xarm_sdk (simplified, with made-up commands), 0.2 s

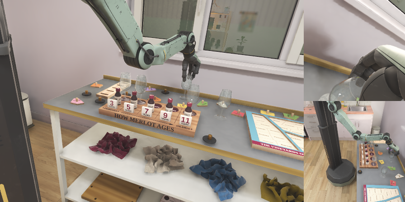R 767 241 150, 1 0 -100, 95 30 1, 47, tips 20 22 149, 31 87 150, 8 87 150, -13 49 71. Base. Camera -35 -565 436, 53 76 -38, 84 -54 8
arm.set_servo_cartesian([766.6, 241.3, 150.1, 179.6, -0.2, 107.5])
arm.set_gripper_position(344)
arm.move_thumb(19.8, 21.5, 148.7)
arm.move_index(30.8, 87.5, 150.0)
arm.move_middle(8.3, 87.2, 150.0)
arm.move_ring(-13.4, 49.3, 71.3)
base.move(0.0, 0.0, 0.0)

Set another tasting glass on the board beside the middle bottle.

arm.set_servo_cartesian([755.7, 239.3, 165.9, 179.7, -0.2, 107.5])
arm.set_gripper_position(238)
arm.move_thumb(21.3, 40.0, 145.5)
arm.move_index(29.7, 77.3, 148.1)
arm.move_middle(7.3, 79.2, 147.0)
arm.move_ring(-13.3, 49.7, 69.1)
